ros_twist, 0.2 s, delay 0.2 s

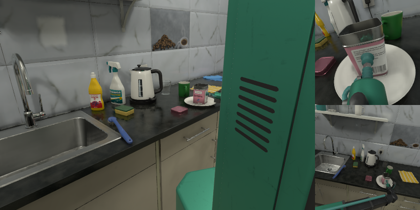R 853 -227 69, 75 66 0, 66 -75 0, 0. Camera -191 320 405, 92 -21 -33, -23 -97 -3

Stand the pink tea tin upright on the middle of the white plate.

twist: {linear: {x: 0.000, y: 0.000, z: 0.000}, angular: {x: 0.00, y: 0.00, z: 0.00}}
gripper: {position: 0.040}
